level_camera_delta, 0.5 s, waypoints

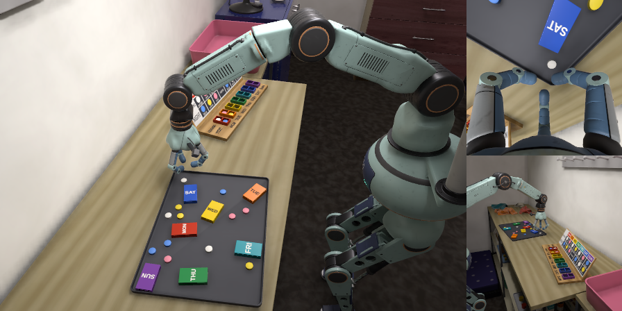R -140 689 772, 0 100 0, -100 0 2, 27, tips 0 -22 132, 18 11 132, -18 11 132. Base. Camera 741, 0 64 77, 100 0 0

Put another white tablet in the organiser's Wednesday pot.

R493517482500497500500t500500500i500500500m500500500
